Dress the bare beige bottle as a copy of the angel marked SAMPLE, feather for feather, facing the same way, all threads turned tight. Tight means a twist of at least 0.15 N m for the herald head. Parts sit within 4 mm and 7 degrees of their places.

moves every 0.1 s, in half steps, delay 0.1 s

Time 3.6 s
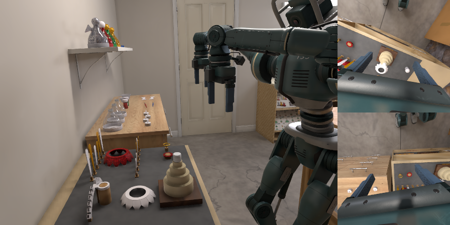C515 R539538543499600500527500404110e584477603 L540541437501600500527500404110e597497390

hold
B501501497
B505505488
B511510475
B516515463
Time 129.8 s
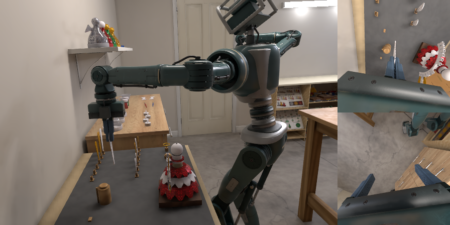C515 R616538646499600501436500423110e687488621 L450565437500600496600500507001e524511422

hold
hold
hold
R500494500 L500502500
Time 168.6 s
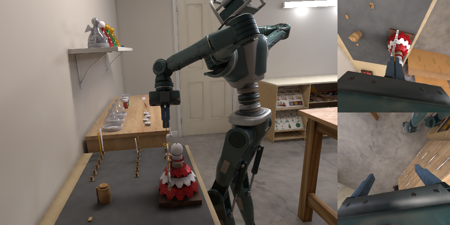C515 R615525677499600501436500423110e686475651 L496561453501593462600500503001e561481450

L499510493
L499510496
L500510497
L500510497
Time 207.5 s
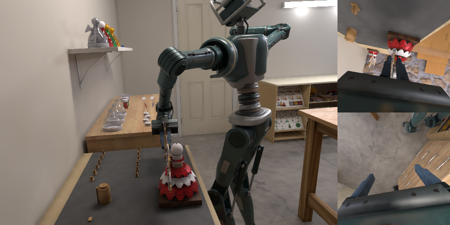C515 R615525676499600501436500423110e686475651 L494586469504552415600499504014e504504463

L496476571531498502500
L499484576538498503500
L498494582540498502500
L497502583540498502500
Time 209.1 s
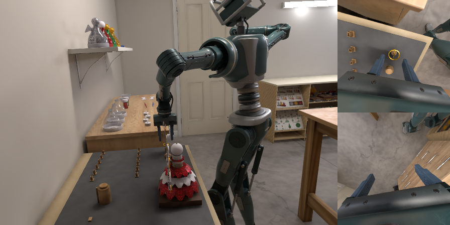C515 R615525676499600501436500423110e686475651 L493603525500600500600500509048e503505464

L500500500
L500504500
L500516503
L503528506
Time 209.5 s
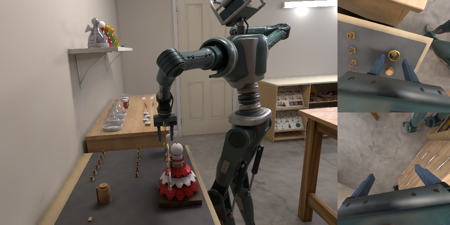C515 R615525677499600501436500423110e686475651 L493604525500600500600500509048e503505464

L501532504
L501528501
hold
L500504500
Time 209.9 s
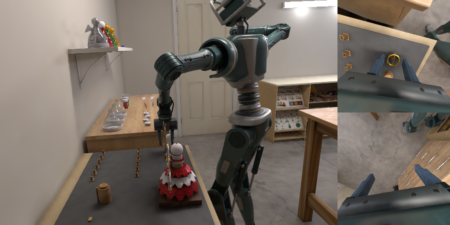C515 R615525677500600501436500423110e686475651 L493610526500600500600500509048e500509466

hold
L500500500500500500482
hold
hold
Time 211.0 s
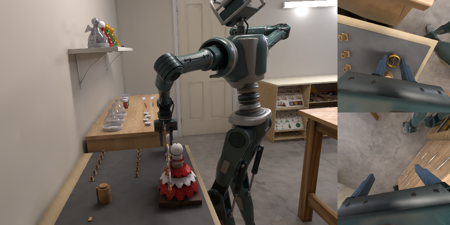C515 R615525677500600501436500423110e686475651 L493610526500600500600500509035e500509467

L500442500
L503436495
L520434469e550448463
L537436440e577430455
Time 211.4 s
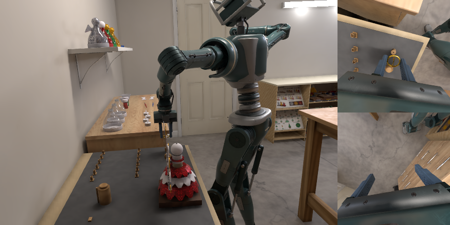C515 R615525677500600501436500423110e686475651 L493597525500600500600500509035e504503463

L545442419500502500500e600416453
L546448410e614412465
L540452407
L535454404499502499500
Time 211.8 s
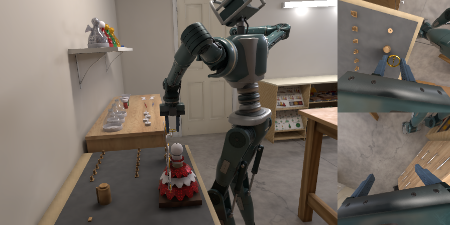C515 R615525676500600501436500423110e686475651 L503585508499600500600500508035e524486454

L529454401
L525458408500502500500
L513472440
L504490478
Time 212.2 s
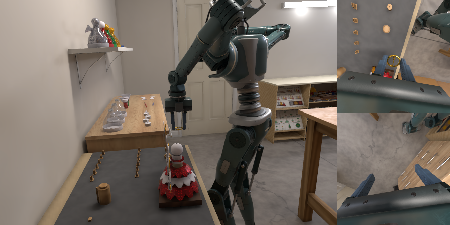C515 R615525677499600501436500423110e686475651 L509576488499600501600501507035e549468456

hold
hold
hold
L496500498 B499499500
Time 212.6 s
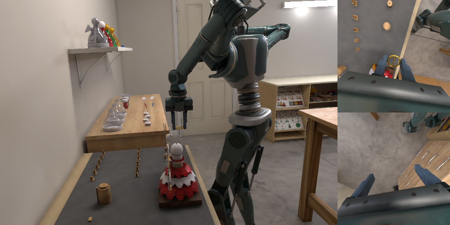C515 R615525677500600501436500423110e686475651 L509575487500600500600500507035e552466457

L489500499e495510494 B497497500
L483500499 B494494500
L480500499 B492492500
L477500499 B491491501
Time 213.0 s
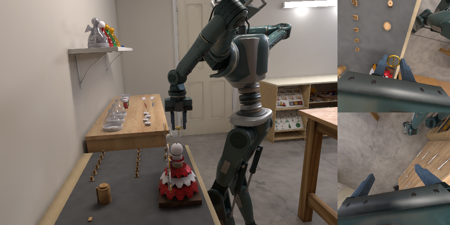C515 R617525677500600501436500423110e687475651 L508575487500600500600500507035e553468456

L472500498 B490490501
L469500498 B490490501
L472500498 B491491500
L477500499 B492492500
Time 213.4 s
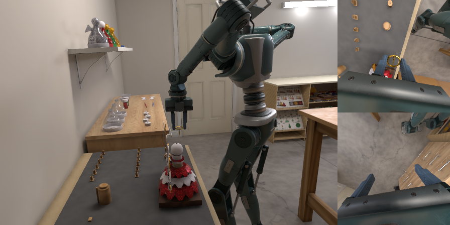C515 R623525677499600501436500423110e693475652 L509575487500600500600500507035e555470455

L480500499 B493493500
L486500499 B495495500
L492500500 B497497500
L496500498
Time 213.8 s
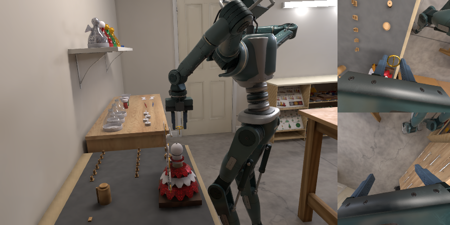C515 R627525678499600501436500423110e697475653 L509575488500600501600500507035e556471455

hold
hold
hold
hold
L497464473
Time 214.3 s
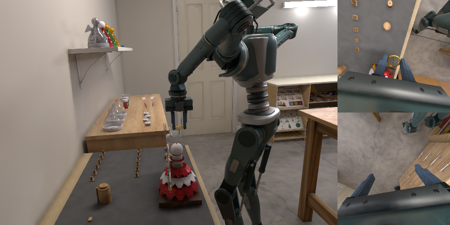C515 R626525678499600501436500423110e698475653 L509575487500600500600500507035e556471455

L496430445
L495418426500502500500
L496426423e568494506
L494444430e560532489
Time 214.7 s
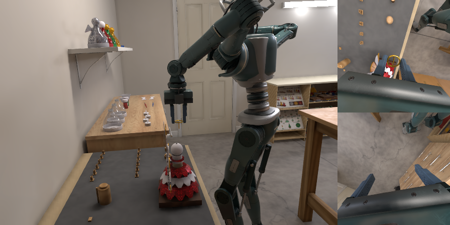C515 R627525678499600501436500423110e698475653 L508564478500600500600500507035e567467457

L493458439e557584468
L495466440e549612462
L494470427497502500500e530596473
L494474409e511552488
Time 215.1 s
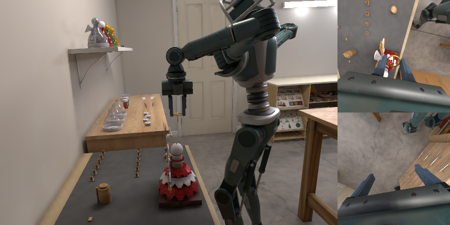C515 R627525678499600501436500423110e698475653 L507553464500600501600500506035e580481452

L493490399e497522494
L491508395e489516494
L491532406
L493552426499502501500
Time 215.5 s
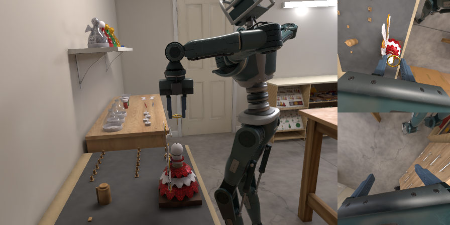C515 R627525678499600501436500423110e698475653 L505551444500600501600500505035e580490450

L494544454
L498520480
hold
hold
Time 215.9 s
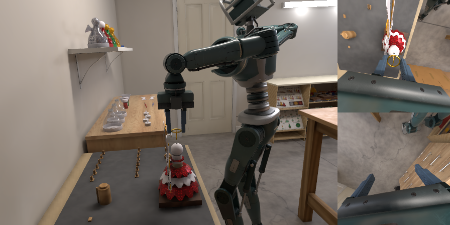C515 R626525678499600501436500423110e698475653 L504559433500600500600500504035e578493449

L499500501
L499504501
L499508501
L500510503
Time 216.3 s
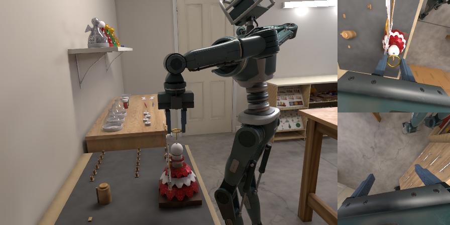C515 R627525678499600501436500423110e698475653 L505559433499600500600501504035e578493449

L500510503
L500510503
L499510501
L499510501
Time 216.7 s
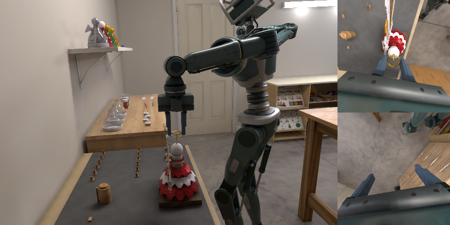C515 R627525678499600501436500423110e698475653 L504561434499600500600501504035e578493449

L500510500
L500510500
L500510500
L500510500
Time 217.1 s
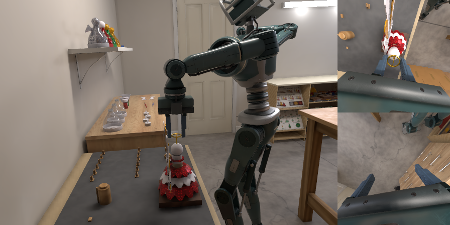C515 R627525678499600501436500423110e698475653 L504563434499600500600501504035e577494449

L500510500
L500510500
L500510500
L500508500
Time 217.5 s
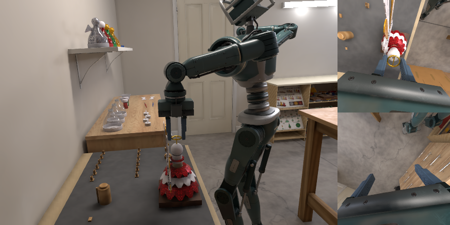C515 R627525678499600501436500423110e698475653 L504565434499600500600501504035e577495449

hold
L500500500
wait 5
L500500500500500500510
L500500500500500500508
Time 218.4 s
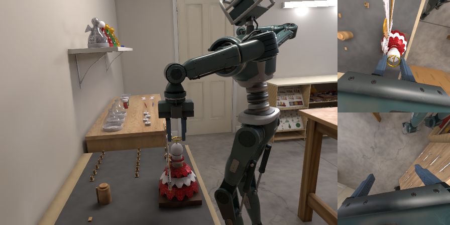C515 R627525678499600501436500423110e698475653 L504566434499600500600501504035e577495449

hold
hold
L500500500500500500513
hold
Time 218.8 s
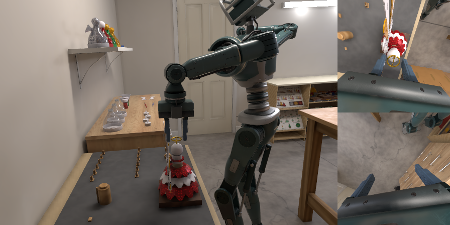C515 R627525678499600501436500423110e698475653 L504566434499600500600501504043e577495449

hold
hold
L500506500
L499524499
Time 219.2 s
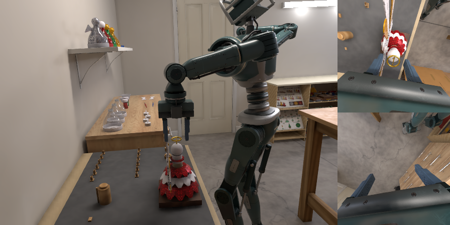C515 R627525678499600501436500423110e698475653 L504566434499600500600501504056e577495449

L499542499
L499550499
L500544500
L500524500
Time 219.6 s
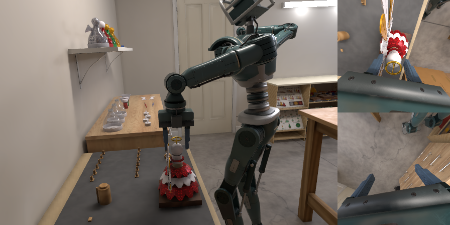C515 R627525678500600501436500423110e698475653 L504575433499600500600501504056e575497448

hold
hold
L500500500501500499488
hold
L500500500500500500500
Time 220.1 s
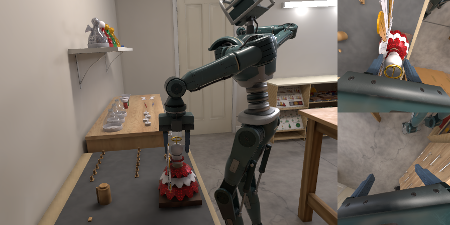C515 R627525678499600501436500423110e698475653 L504577433500600500600500504054e574498448

hold
hold
L500500500500500500488
hold
